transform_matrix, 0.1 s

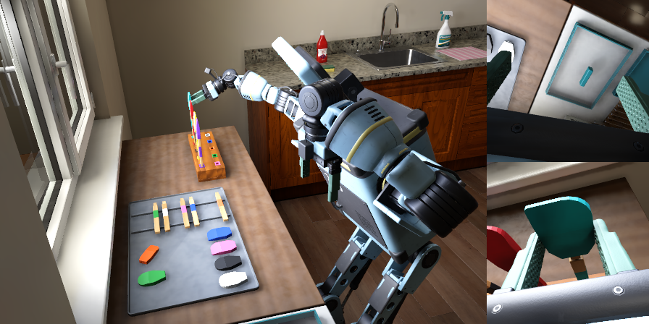R 341 -878 235, 90 -17 -39, -19 -98 0, 51. L 353 239 385, 0 0 -100, 0 100 0, 110. Base. Camera 814 972 903, -32 -83 -47, -92 38 -6
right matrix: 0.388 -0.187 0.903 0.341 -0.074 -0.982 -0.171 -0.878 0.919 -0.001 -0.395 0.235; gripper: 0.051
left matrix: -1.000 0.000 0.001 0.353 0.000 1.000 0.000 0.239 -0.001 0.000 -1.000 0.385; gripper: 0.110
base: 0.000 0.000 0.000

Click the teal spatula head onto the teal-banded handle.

right matrix: 0.397 -0.188 0.899 0.341 -0.077 -0.982 -0.171 -0.879 0.915 -0.001 -0.404 0.220; gripper: 0.037
left matrix: -1.000 0.000 0.001 0.353 0.000 1.000 0.001 0.238 -0.001 0.001 -1.000 0.385
